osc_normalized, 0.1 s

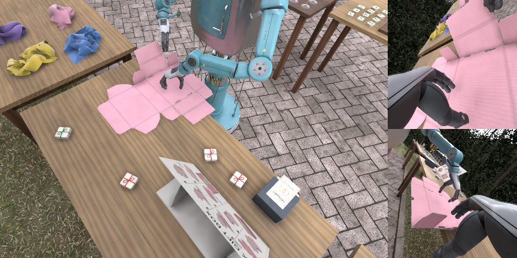R 282 -175 874, 18 27 -95, 62 72 32, 83, tips 15 -3 124, 21 96 125, 4 96 125. L 417 54 827, 0 0 -100, -70 72 0, 62, tips 15 -8 125, 21 -85 126, 4 -85 126. Base. Camera 900 717 1669, -39 -39 -83, -75 65 4

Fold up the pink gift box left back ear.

[0.022, 0.045, 0.026, -0.059, 0.045, -0.066, -0.74, 0.000, 0.000, 0.000, 0.000, 0.000, 0.000, 0.000, 0.000, 0.000, 0.019, 0.046, 0.027, 0.000, 0.000, 0.000, -0.30, 0.000, 0.000, 0.000, 0.000, 0.000, 0.000, 0.000, 0.000, 0.000, 0.000, 0.000, 0.000]
